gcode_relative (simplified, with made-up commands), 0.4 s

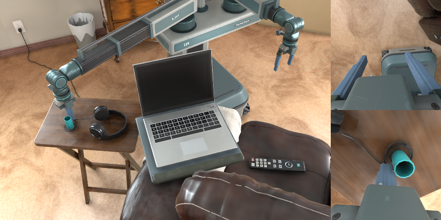R 252 -883 635, 0 0 -100, 26 -97 0, 0. L 475 172 636, 0 0 -100, 0 -100 0, 80. Camera 1334 -925 1734, -61 29 -74, 48 88 -5

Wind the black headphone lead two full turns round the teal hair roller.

T1 G91 G1 X18.3 Y18.3 Z0.1 A-0.1 B0.1 C-29.2 S0.0
